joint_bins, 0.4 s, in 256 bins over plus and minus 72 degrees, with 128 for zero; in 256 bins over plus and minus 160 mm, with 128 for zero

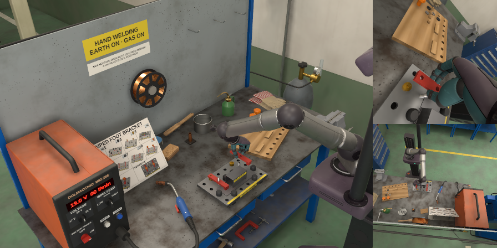R joints -56 56 -38 80 -1 71 113, 523 178 111, -6 1 -100, 4 -100 -1, 18, tips 15 31 124, 24 64 125, 7 64 125, -10 43 56, -22 41 51. Torso joints 746. Base. Camera -437 1335 1332, 63 -54 -57, -67 -74 -5

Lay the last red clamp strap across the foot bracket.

128 131 129 127 129 127 130 8 128 128 128 128 128 128 128 128 128 128 128 128 128 128 128 128 128 128 128
